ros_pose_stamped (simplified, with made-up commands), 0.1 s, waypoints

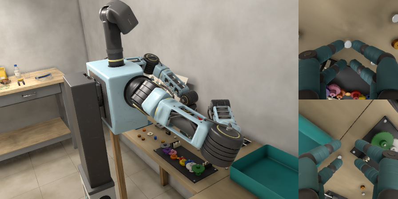R 356 -258 112, 0 0 -100, -71 70 0, 20, tips 19 -19 131, 19 18 131, -19 18 131, -19 -18 131. L 423 39 47, 1 0 -100, 53 -85 0, 10, tips 18 13 131, 19 -14 130, -19 -10 130, -19 10 130. Base. Camera -249 -930 727, 39 85 -36, 89 -45 -8
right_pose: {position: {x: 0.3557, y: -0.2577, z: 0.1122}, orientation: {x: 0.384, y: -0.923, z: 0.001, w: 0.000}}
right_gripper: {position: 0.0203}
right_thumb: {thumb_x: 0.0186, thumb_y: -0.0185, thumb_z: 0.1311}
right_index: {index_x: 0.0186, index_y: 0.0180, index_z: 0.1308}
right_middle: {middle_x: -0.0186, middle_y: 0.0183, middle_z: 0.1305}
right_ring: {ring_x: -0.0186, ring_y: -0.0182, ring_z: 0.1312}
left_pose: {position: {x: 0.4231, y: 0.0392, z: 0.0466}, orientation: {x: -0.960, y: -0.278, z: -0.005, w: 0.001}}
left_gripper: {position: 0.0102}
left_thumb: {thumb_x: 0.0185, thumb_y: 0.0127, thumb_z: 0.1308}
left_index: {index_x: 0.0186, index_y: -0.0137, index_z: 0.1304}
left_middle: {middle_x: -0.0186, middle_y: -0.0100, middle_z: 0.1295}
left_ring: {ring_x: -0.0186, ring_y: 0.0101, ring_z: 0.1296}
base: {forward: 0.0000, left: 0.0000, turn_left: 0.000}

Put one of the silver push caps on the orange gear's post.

right_pose: {position: {x: 0.3560, y: -0.2572, z: 0.1119}, orientation: {x: 0.387, y: -0.922, z: 0.001, w: 0.003}}
right_gripper: {position: 0.0202}
right_thumb: {thumb_x: 0.0186, thumb_y: -0.0181, thumb_z: 0.1309}
right_index: {index_x: 0.0186, index_y: 0.0181, index_z: 0.1308}
right_middle: {middle_x: -0.0186, middle_y: 0.0181, middle_z: 0.1302}
right_ring: {ring_x: -0.0186, ring_y: -0.0181, ring_z: 0.1313}
left_pose: {position: {x: 0.2954, y: -0.0297, z: 0.0603}, orientation: {x: -0.904, y: -0.427, z: -0.001, w: 0.000}}
left_gripper: {position: 0.0000}
left_thumb: {thumb_x: 0.0185, thumb_y: 0.0102, thumb_z: 0.1300}
left_index: {index_x: 0.0186, index_y: -0.0094, index_z: 0.1292}
left_middle: {middle_x: -0.0186, middle_y: -0.0100, middle_z: 0.1288}
left_ring: {ring_x: -0.0186, ring_y: 0.0091, ring_z: 0.1295}
base: {forward: 0.0003, left: -0.0003, turn_left: 0.000}
